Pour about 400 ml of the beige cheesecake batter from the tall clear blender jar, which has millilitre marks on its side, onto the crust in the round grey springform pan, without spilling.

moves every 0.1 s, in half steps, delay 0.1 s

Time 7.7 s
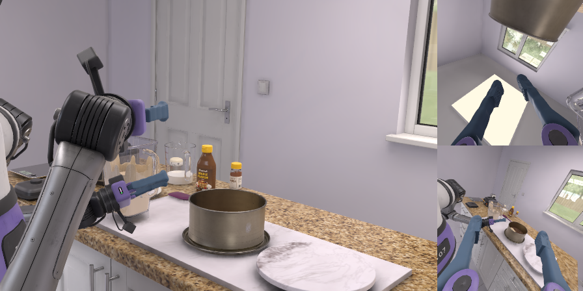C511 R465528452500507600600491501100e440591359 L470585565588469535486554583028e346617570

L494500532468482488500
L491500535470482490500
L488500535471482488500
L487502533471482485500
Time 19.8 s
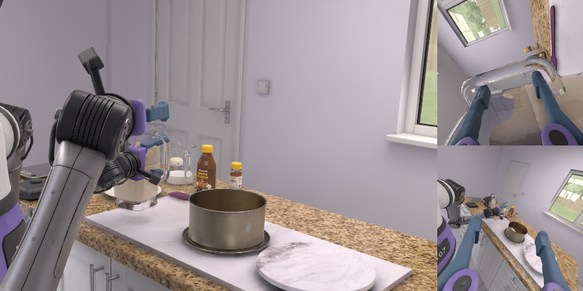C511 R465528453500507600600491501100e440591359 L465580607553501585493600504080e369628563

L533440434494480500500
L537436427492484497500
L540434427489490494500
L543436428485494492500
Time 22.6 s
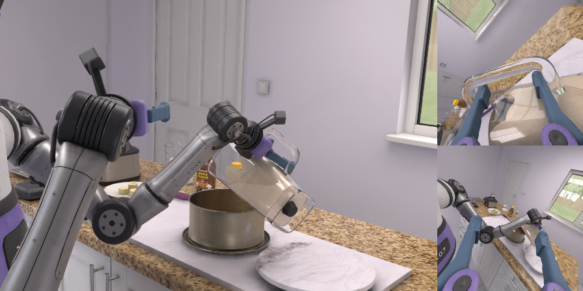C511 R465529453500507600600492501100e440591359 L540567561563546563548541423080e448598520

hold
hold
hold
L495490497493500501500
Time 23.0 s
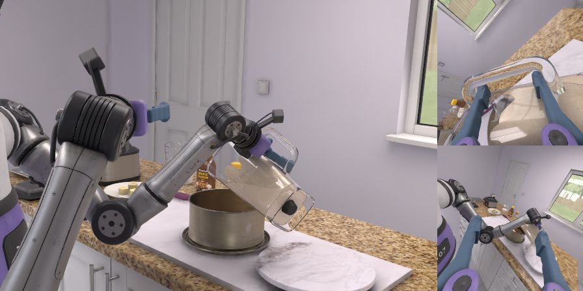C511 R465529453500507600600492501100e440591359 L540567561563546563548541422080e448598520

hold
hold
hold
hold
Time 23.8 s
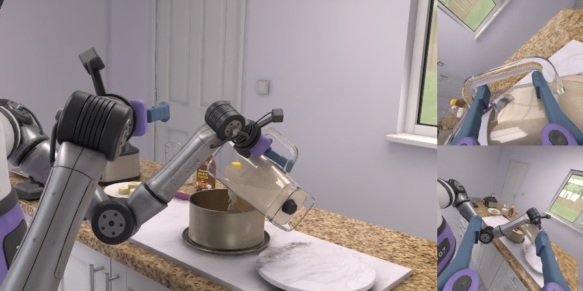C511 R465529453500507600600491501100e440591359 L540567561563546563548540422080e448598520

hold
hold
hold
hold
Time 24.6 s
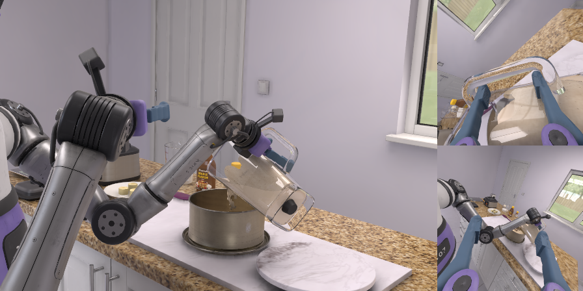C511 R465529453500507600600491501100e440591359 L540567561563546563548540422080e448598520

hold
hold
hold
hold
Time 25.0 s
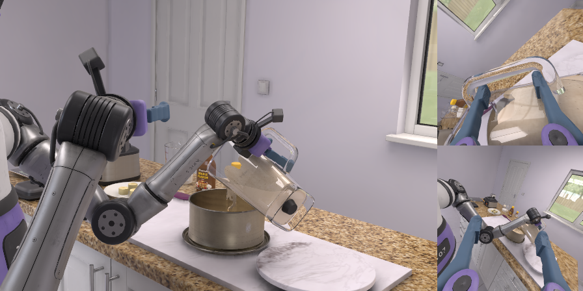C511 R465529453500507600600491501100e440591359 L540567561563546563548540422080e448598520

hold
hold
hold
hold
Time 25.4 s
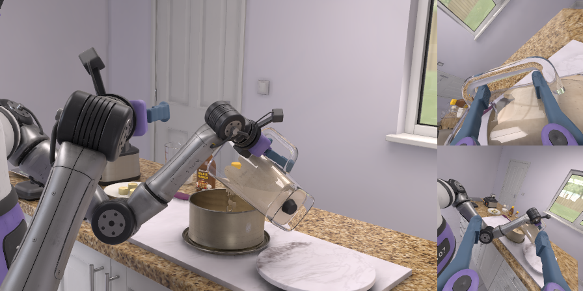C511 R465529453500507600600491501100e440591359 L540567561563546563548540422080e448598520

hold
hold
L493490501492500499500
L490490506486500496500
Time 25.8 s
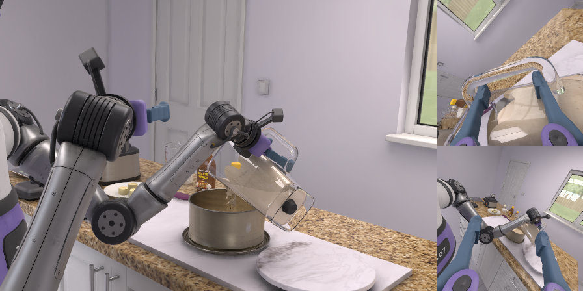C511 R465529453500507600600491501100e440591359 L540567561563546562549539422080e448598520

hold
hold
L496490495
hold
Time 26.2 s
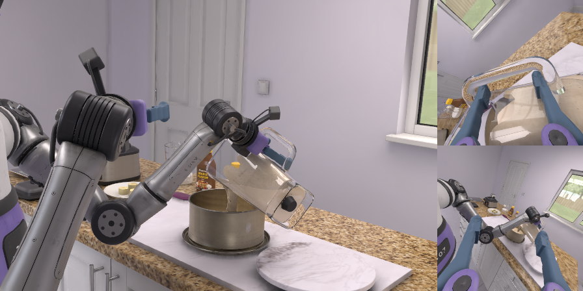C511 R465529453500507600600491501100e440591359 L539567562564547561549536421080e448598520

hold
hold
hold
hold
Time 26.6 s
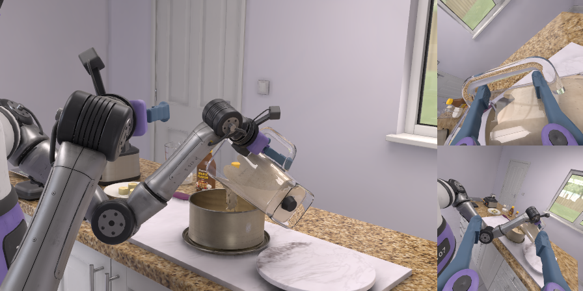C511 R465529453500507600600491501100e440591359 L539566562564547561549536421080e448598520

hold
hold
hold
hold
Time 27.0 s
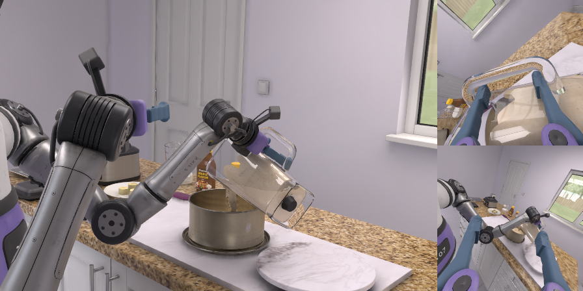C511 R465529453500507600600491501100e440591359 L539566562564547561549536421080e448598520

hold
hold
hold
hold
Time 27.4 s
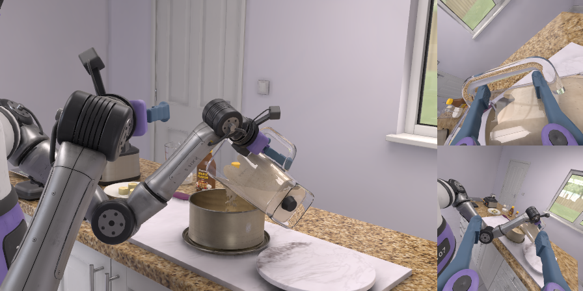C511 R465529453500507600600491501100e440591359 L539566562564547561549536421080e448598520

hold
hold
L491490502490500498500
L490488506485500495500
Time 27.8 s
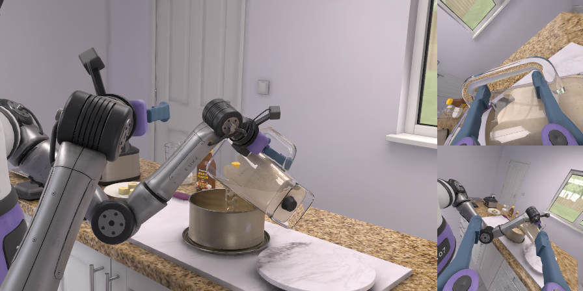C511 R465529453500507600600491501100e440591359 L539566562564547561549535420080e448598520

hold
L494492500
hold
hold
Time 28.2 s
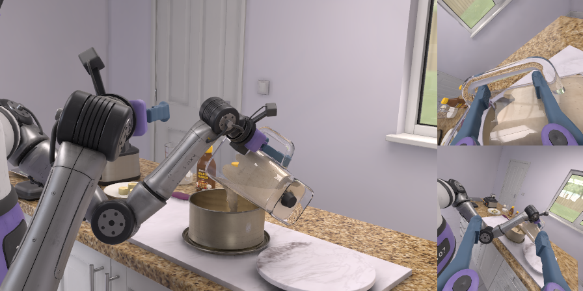C511 R465529453500507600600491501100e440591359 L538566563566548559550531419080e448598520

hold
hold
hold
hold
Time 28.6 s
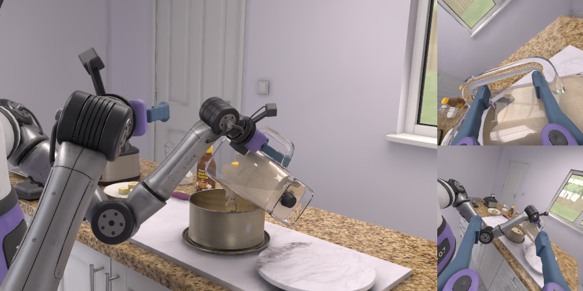C511 R465529453500507600600491501100e440591359 L538566563565548559550531419080e448598520

hold
hold
hold
hold
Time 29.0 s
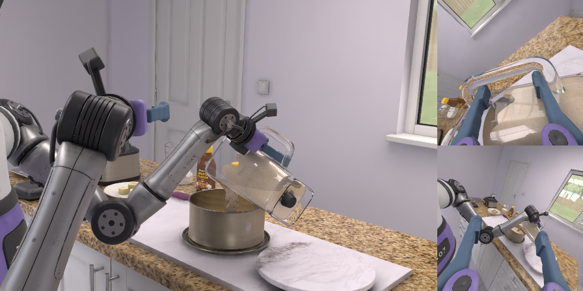C511 R465529453500507600600491501100e440591359 L538566563565548559550531419080e448598520

hold
hold
hold
hold
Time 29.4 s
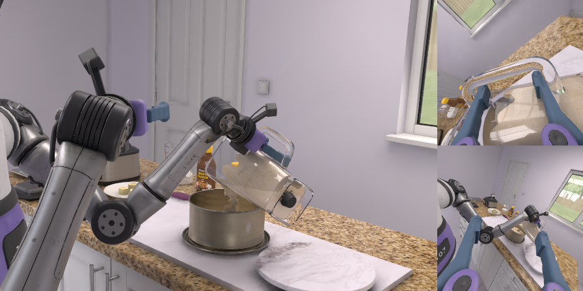C511 R465529453500507600600491501100e440591359 L538566563565548559550531419080e448598520

hold
hold
hold
hold
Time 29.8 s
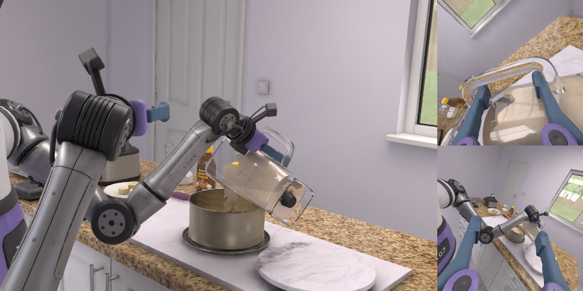C511 R465529453500507600600491501100e440591359 L538566563565548559550531419080e448598520

hold
hold
hold
hold
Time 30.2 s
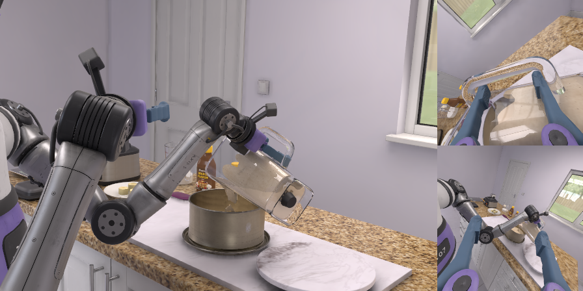C511 R465529453500507600600491501100e440591359 L538566563565548559550531419080e448598520

L491490502489500496500
L490488506486500493500
L491490505489500496500e504494505
hold
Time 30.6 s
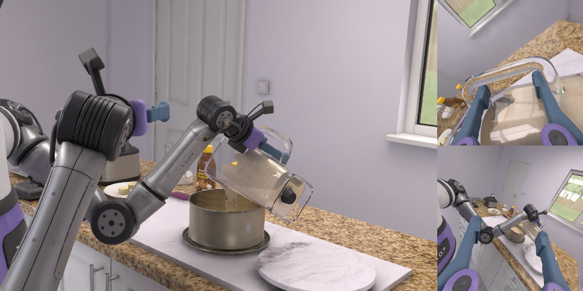C511 R465529452500507600600491501100e440591359 L537565564567548557551526418080e448598520

hold
hold
hold
hold
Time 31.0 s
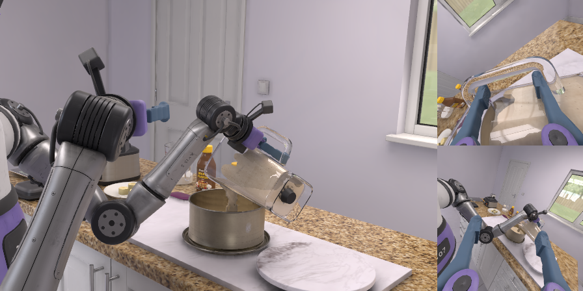C511 R465529452500507600600491501100e440591359 L537565564567548557551525418080e447598521

hold
hold
hold
hold
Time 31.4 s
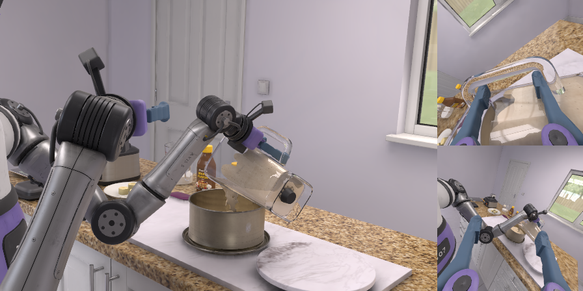C511 R465529452500507600600491501100e440591359 L537565564567548557551526418080e448598521

hold
hold
hold
hold
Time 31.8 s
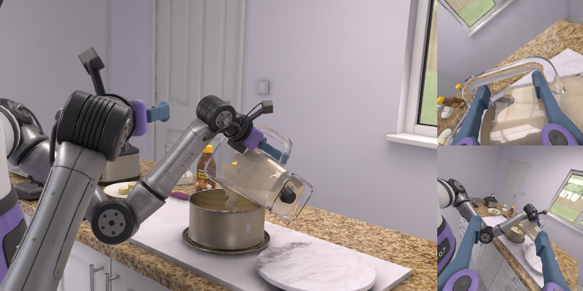C511 R465529452500507600600491501100e440591359 L537565564567548557551526418080e448598521

hold
hold
hold
hold
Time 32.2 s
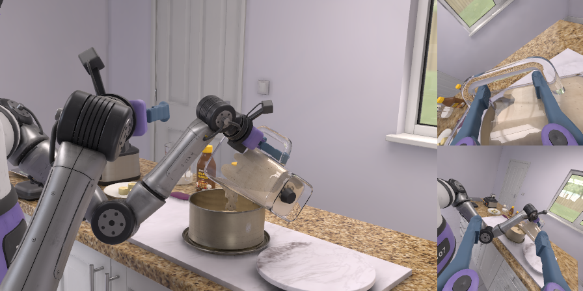C511 R465529452500507600600491501100e440591359 L537565564567548557551525418080e448598521

hold
hold
hold
hold
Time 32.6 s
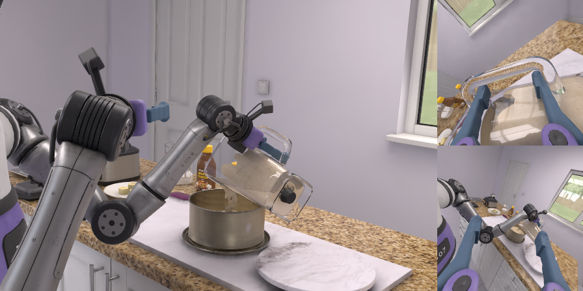C511 R465529452500507600600491501100e440591359 L537565564567548557551525418080e448598521

hold
hold
hold
hold
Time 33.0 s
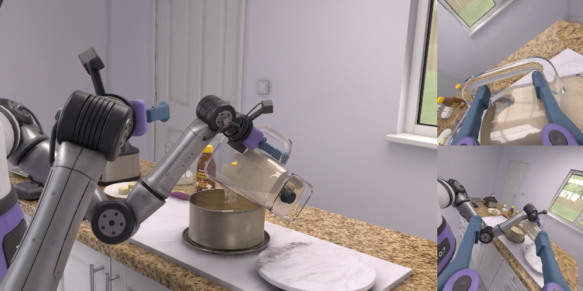C511 R465529452500507600600491501100e440591359 L537565564567548557551525418080e448598521

hold
hold
hold
L496494495496500501500
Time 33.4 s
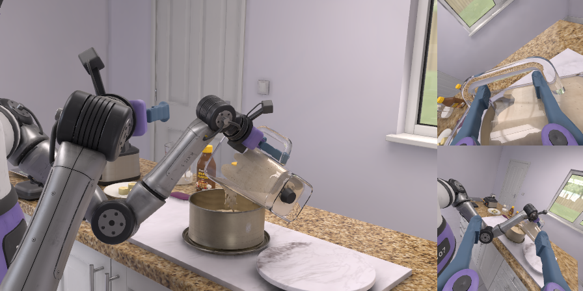C511 R465529452500507600600491501100e440591359 L537565564567548556551525418080e448598521

L502496487504500507500
L508500479512500514500
L511500477516498515500
L513500475519500518500
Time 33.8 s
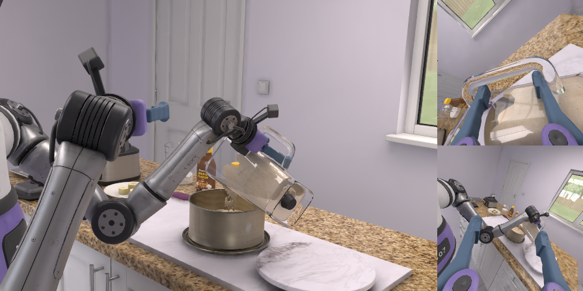C511 R465529452500507600600491501100e440591359 L539566562564547561549536421080e448598521

L513500473521500518500
L515498471521500518500
L513496473519500518500
L513494475517500517500
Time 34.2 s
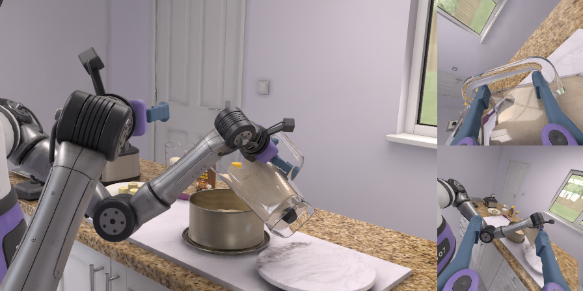C511 R465529453500507600600491501100e440591359 L543568556557542570544557430080e449596521

L510496481513500515500
L504494486511500512500
L501492489505502509500
L499494493502502506500
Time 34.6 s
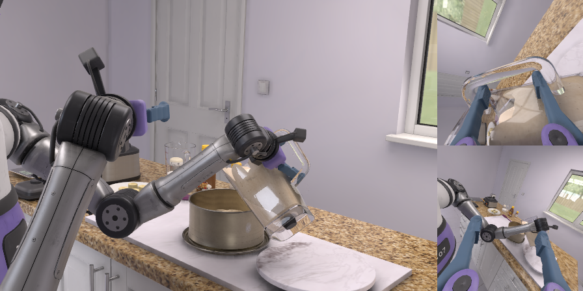C511 R465529452500507600600491501100e440591359 L545568553553538576538569438080e451593520

L500494494501500504500
L499494496500500506500
L500492494500500506500
L499494493501500504500
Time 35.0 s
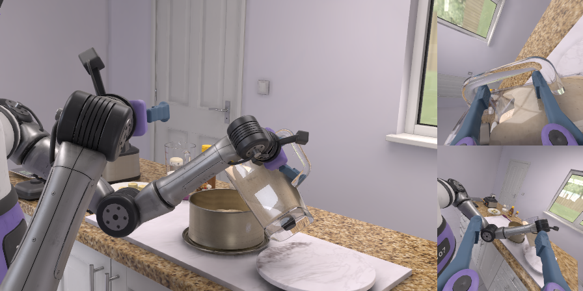C511 R465529452500507600600491501100e440591359 L546568552553537576536571440080e451593520

L498494494502500506500
L499494496502500506500
L499492496501500504500
L496492495501500504500
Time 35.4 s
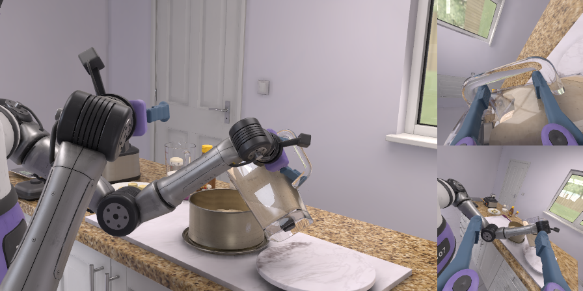C511 R465529452500507600600491501100e440591359 L546568551552536578535574443080e452592520

L486484496e503498503
L473478500
L456468504498500504500
L443462508
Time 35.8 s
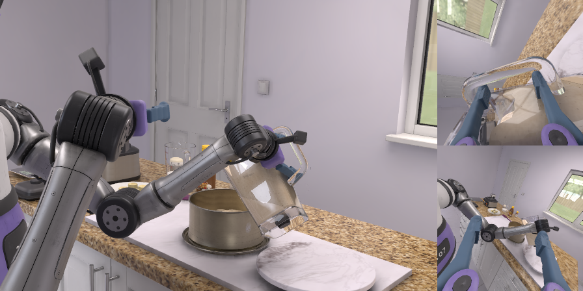C511 R465529452500507600600491501100e440591359 L543565551551535578534575444080e451593521

L429454510501500504500
L418450513504498505500e490516504
L411452517505496506500e491516511
L406454524509494508500
